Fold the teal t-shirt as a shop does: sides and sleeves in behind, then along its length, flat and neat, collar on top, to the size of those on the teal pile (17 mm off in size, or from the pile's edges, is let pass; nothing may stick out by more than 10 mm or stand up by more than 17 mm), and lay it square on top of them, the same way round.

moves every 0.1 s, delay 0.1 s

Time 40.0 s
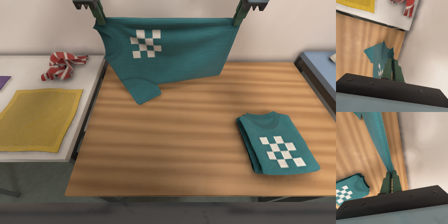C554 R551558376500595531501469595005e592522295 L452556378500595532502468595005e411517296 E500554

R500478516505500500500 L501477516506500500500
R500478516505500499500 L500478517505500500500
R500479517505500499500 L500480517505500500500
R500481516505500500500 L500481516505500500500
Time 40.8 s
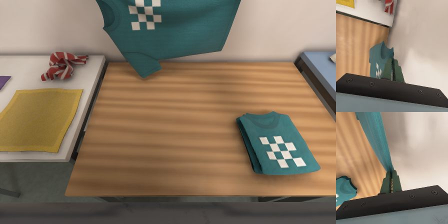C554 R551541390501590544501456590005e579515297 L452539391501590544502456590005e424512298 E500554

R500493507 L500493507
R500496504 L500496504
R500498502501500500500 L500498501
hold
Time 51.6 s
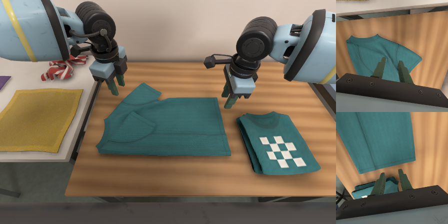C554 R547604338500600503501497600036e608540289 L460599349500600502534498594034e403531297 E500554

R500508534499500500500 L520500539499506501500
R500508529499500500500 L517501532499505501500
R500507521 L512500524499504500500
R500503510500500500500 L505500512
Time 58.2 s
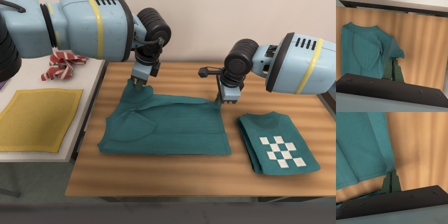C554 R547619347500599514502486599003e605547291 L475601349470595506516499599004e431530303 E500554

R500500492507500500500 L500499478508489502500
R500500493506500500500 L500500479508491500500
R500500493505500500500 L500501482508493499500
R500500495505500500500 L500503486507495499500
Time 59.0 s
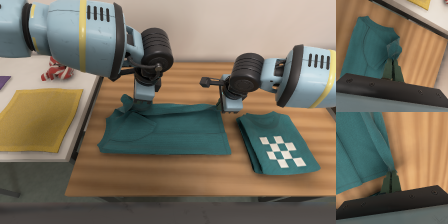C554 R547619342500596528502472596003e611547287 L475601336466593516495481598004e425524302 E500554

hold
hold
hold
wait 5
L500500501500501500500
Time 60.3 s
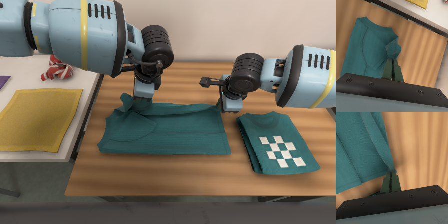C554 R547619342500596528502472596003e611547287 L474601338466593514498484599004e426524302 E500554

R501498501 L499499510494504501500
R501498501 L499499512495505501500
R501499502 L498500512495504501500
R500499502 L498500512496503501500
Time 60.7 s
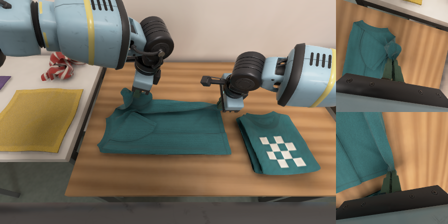C554 R547618343500596528502472596003e611547287 L474600343466594509505493600004e428526302 E500554

R500499501 L498501511497503500500
L499501509498503500500
L500501506
hold
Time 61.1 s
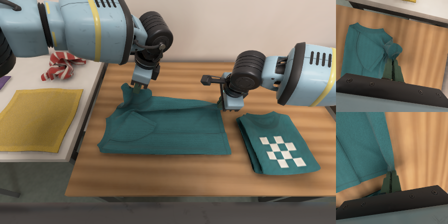C554 R547617343500596528502472596003e611547287 L473601347466594506509497600004e430528303 E500554

L499500501500500500500
hold
hold
hold
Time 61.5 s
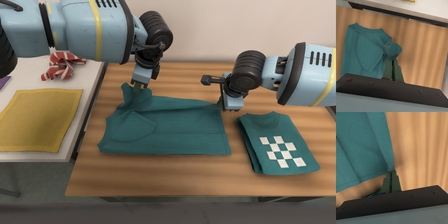C554 R547618343500596528502472596003e611547287 L473601347466594506510497600004e430528303 E500554

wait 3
R500499501499500500500 L501498500499500500500
L501497501
R500498502499500500500 L501495503498501500500
R501498502498500500500 L501493504
R500497503497500500500 L502492504498500500500
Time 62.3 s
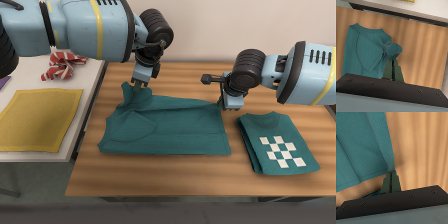C554 R547617344500596527502473596003e610547287 L474599348466594504510499599004e431528303 E500554

R500497502497500500500 L502492504498500500500
R500498502498499500500 L502492505498501500500
R500498502498500500500 L501493504498501500500
R500498501498500500500 L501495503498500500500
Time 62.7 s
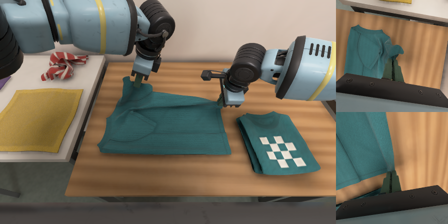C554 R548616345500597523501477597003e609546288 L474596350466594502511502599004e433528303 E500554

R500499501 L500497502
L500498501
hold
R500500500
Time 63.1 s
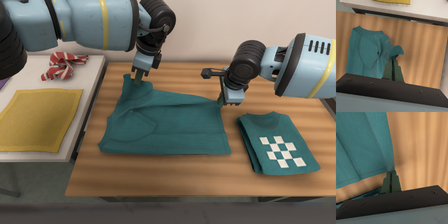C554 R548615345500598521501479598003e609546288 L475594351466594500511504599004e435528303 E500554

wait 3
R500501500 L500502500
L500504499
R499503500501500500500 L500506498501500500500
R498504500 L500507497502499500500
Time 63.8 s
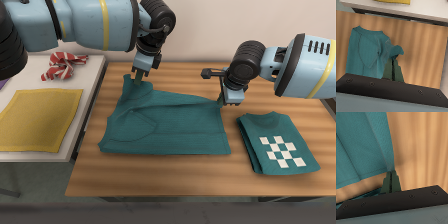C554 R548616345500598521501479598003e609546288 L475595351466594500511503599004e435528303 E500554

R498504500502500500500 L501509495503499500500
R499503500503500500500 L501510493503499500500
R500502498504500500500 L500510491505497500500
R500500496504500500500e504496498 L500509490507496500500e493495499
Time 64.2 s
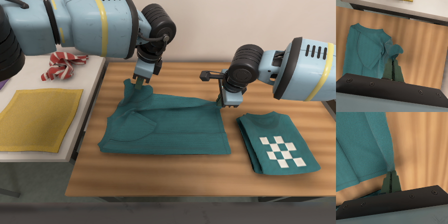C554 R547617345500597524501476597003e609547288 L475599348466594504510500600004e433529303 E500554

R500498494505500500500 L501507488508495499500
R500498493505500500500 L501507487508495499500
R500499493505500500500 L500508487509494498500
R500500493505500500500 L500510487509494498500
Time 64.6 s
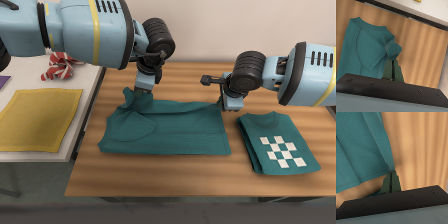C554 R547617343500595531501469595003e611546287 L475602343466593512503488599004e429526302 E500554

R500501492505500500500 L500510488509493497500
R500501492506500500500 L500510487509493497500
R500501492506500499500 L500509487508494497500
R500502492505500499500 L500510488508494497500
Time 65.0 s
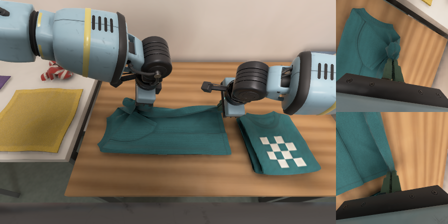C554 R547617340500592538501462592003e614547284 L475606338468592521492475596004e425526302 E500554

R500503492505500500500 L500511488508494497500
R500503492505500500500 L500511487508494497500
R500504492504500500500 L500510488507495496500
R500504492504500500500 L499510488507495496500
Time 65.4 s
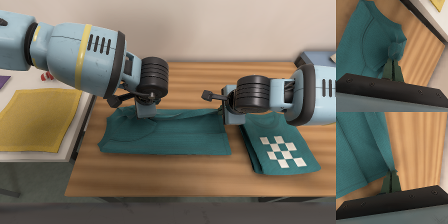C554 R547618336501589545501455589003e616548283 L475611332470591530482464592004e424527302 E500554

R500505492504500500500 L499510488507495496500
R500505492505500500500 L500510488507495496500
R501505492504500500500 L500510488506495496500
R500505492503500500500 L499510488505496497500
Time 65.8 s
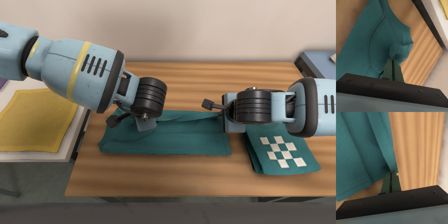C554 R547620333501586551501449586003e617551281 L475615327473589537473456586004e422529302 E500554

R500505493503500500500 L499509488504496497500e501503500
R500505493503500500500 L500508489504496497500
R500505494503500500500 L500507491504497497500
R500506495502500500500 L499507492503498498500
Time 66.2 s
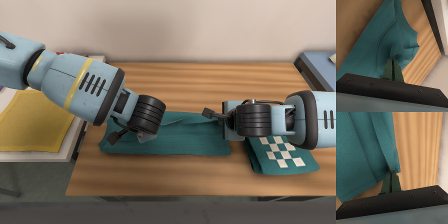C554 R547623330501583555501445583003e618553280 L475620323475587542465452580004e422532302 E500554

R500503497 L500503496502498498500
R500502498501500500500 L500502497
hold
hold
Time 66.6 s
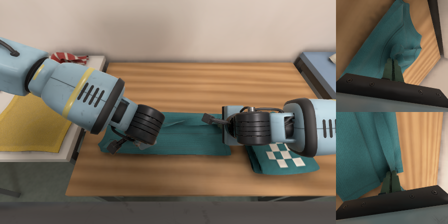C554 R547624328501582557501443582003e618555280 L474622320477587544462450578004e422534302 E500554

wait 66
R500499501
R500497503499500500500
R500495505497500500500
R500494507496500500500
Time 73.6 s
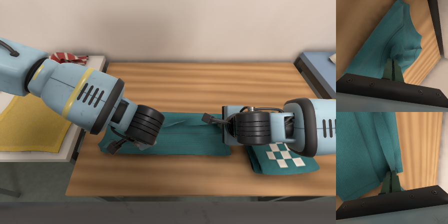C554 R547624329501582557501443582003e618555280 L474622320476587544462450578004e421534302 E500554

R500493508496500500500
R501493510496500500500
R501494513496500500500
R500496514496500500500
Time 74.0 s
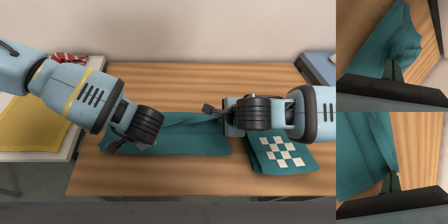C554 R547621332501586552501448586003e617552281 L474622320476587544462450578004e422534302 E500554

R500498514496500500500
R501499513497500500500
R501500508500500500500
R500502502503500500500
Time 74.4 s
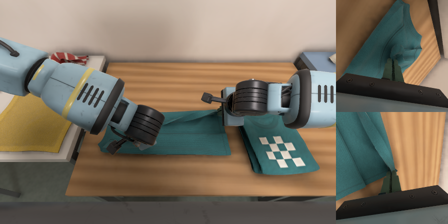C554 R547620338501588547501453588003e616550283 L474622320476587544462450578004e422534302 E500554

R500505497505500500500e502502499
R500507494506500500500
R500507492506500500500
R499507491505500500500
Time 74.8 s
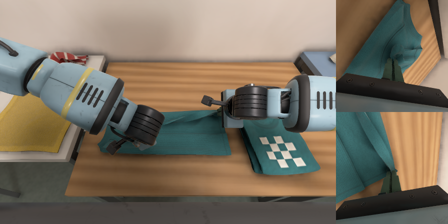C554 R547621338501585552501448585003e616551282 L474621320477587543462451578004e421534302 E500554

R500507491504500500500
R500505493
R500503496501500500500
hold
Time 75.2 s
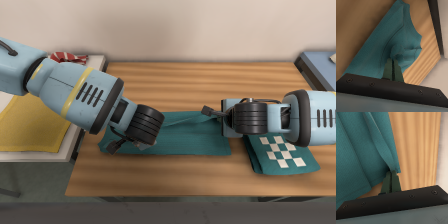C554 R547624334501582557501443582003e617554281 L474621320477587544462450578004e421534302 E500554

hold
hold
R500500500499500500513 L500501500501496500512
R500501500498500500519 L500501500501494499518
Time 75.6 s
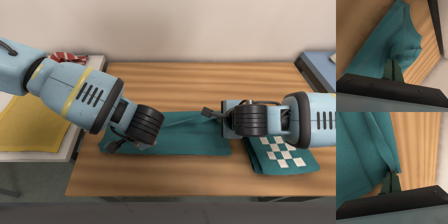C554 R547624334501582557501443582005e617554281 L474621320476587544461450578004e421534302 E500554

R500501500496500500500 L501501499498496498500
R500500499493500500500 L501500498495498497500
R500500497491500500500 L501500497493499495500
R500501495489500500500 L503501496491500494500
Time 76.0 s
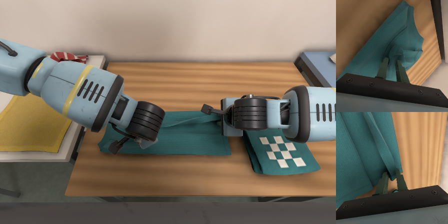C554 R547624333501586551501449586022e617553281 L475621319477589539455455577022e421535302 E500554

R500501494488500500500 L503502494489500494500
R499501493487500500500 L504501494488500493500
R499501492487500500500 L504501493489500493500
R500501492488500500500 L504501492490500494500
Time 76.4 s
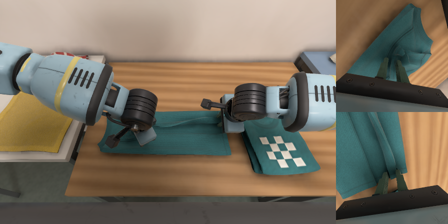C554 R547625330501594534501466594022e615551283 L476622317486596523452473583022e415536301 E500554

R500500491489500500500 L505502491491500495500e493502498
R500500491490500500500 L506501491492500495500e496501499
R500500491493500500500e499496502 L506500491493500496500
R500500491495500500500 L505500491495500497500
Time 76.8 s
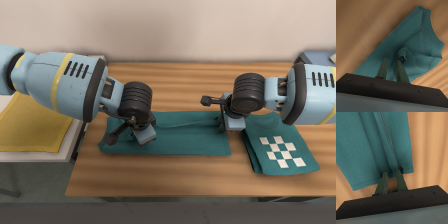C554 R547625326500598519502481598022e614549284 L478622313493599511450488586022e412536300 E500554

R500498492496500500500 L505498492497500498500
R500499491496500500503 L504498492498500499503
R500496492494500500500 L504495493498500499500
R500492494491500500500 L504493494498500499500
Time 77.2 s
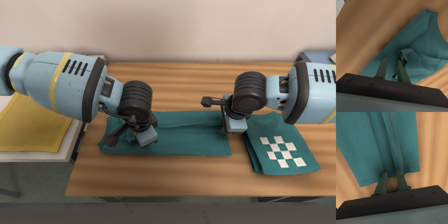C554 R547624323500599512501488599025e614548284 L480621309496600506450493586025e411537300 E500554

R500488495493500500500 L503489495498500499500
R500485496496500500503 L502485496498500499503
R501481496497500500500 L502481497498500499500
R500480497 L501479498498500499500
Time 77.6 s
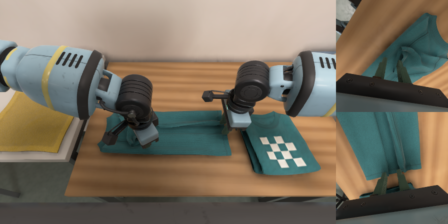C554 R547619321500600503502497600028e614546284 L481616307498600503450496587028e411535300 E500554

R500484498499500500500 L498480500498501499500
R500490499499500500503 L494482503499503499504
R501489500 L488478506499506500500
R502486499e501490499 L483472508499508500503
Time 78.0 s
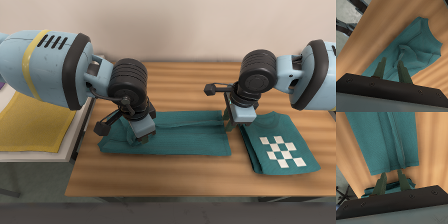C554 R547612320500600502502498600031e615543284 L480607308499600501453499588032e408531298 E500554

R503484498499500500500 L480470508499508500500
R504485498499500500504 L478474509499509500500
R505485499 L477478511499509499500
R505485499 L475483511499509500500e479491487
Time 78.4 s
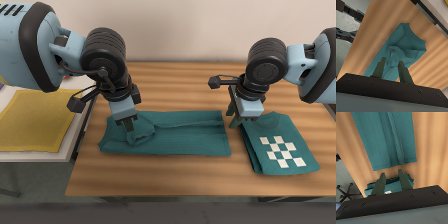C554 R548606319500600501502499600035e616539283 L471595312499600500465500594035e399526294 E500554

R505485499499500500500 L473484512500509500500
R506486500 L472486512500509500500
R507487500 L470488513500509500500
R509487500 L469489514500510500500
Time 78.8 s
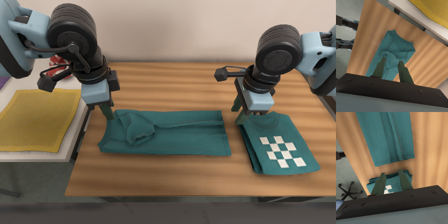C554 R551599319500600500502500600035e618537281 L459589317500600500478500598035e390523288 E500554

R510487500 L468490514500510500500
R511488500 L466491514500509501500
R512488500 L464493515500509501500e486500487
R512489500 L466496515500509500500e486501487
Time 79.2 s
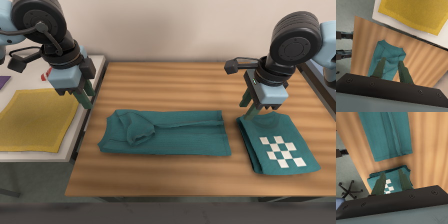C554 R555594319500600500502500600035e621535278 L445584323500600500492500600035e382524282 E500554

R509492500 L473498512500507500500e490500490
R506495500 L481499508500504500500e494501494
R504497500 L491499504500502500500
L497500501
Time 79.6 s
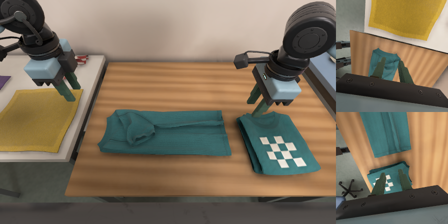C554 R559590319500600500502500600035e623533276 L434583328500600500501500600035e377524277 E500554

R500500500
hold
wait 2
R494500502 L503502502
R487500504 L506505504500500500497
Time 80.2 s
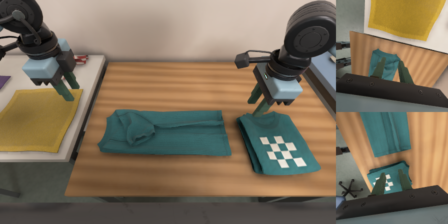C554 R559590319500600500502500600035e624533275 L434583328500600500501500600035e376524277 E500554

R477501507e482496517 L509509507
R469503510500500500497e477496521 L512512509
R461506512e467499527 L516516511
R456509513e463503528 L517520512500500500494
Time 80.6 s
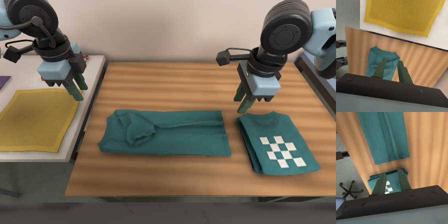C554 R548591323500600500502500600032e617533282 L439588331500600500501500600032e380525281 E500554

R455512514e461504526 L518522512
R456516513500500500497 L517524512500500500496
R459519513 L516524511
R462522511 L514526509501500500496
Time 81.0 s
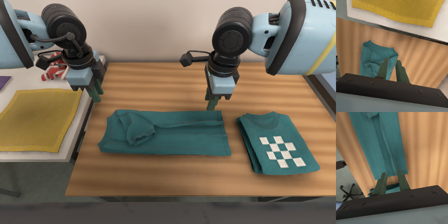C554 R528597329500600499502501600029e600535294 L446598337500600499501501600022e387529287 E500554

R466523510 L513525508
R470525509501500500497 L511526507500500500497
R475526507e473512508 L508526505
R478527506e476513506 L506527503
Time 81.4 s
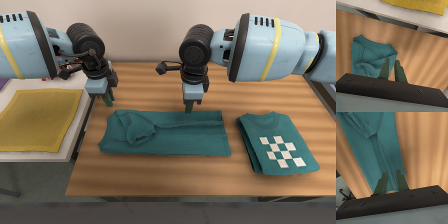C554 R514608333501600500502500600026e585541300 L452609340500600499501501600015e393535292 E500554

R482528505500500501500e480515504 L504527501
R486528504 L503526501
R490528502 L502524501
R493526501 L501520501
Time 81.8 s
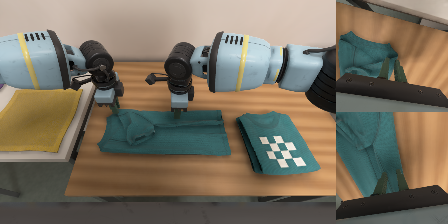C554 R507620334500600500502500600026e576547302 L453620341500600499501501600015e397541294 E500554

R496520501 L500513500
R498513501 L500508499
R499506500500500500497 L500504500
R500503500500500500496 L500502500500500500497
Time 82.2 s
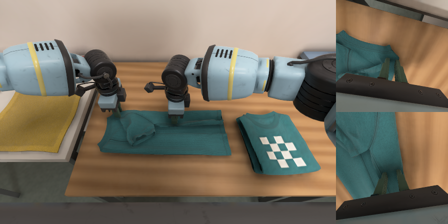C554 R505627335500600500502500600026e573552302 L454625341500600500501500600015e398544295 E500554

R500502500500500500509 L500501500500500500509
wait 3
L499501500
L498501500
L496501500
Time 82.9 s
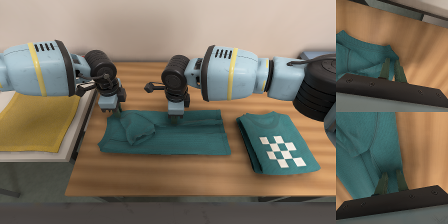C554 R505627335500600500502500600024e573552302 L454625341500600500501500600014e398544295 E500554

L495501499
L494501499
L494501499
L494501499
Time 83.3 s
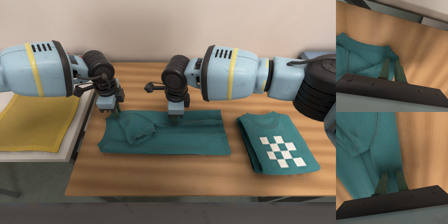C554 R505627335500600500502500600024e573552302 L452625340500600500501500600014e396544294 E500554

L494501499
L495501500
L496501500
hold
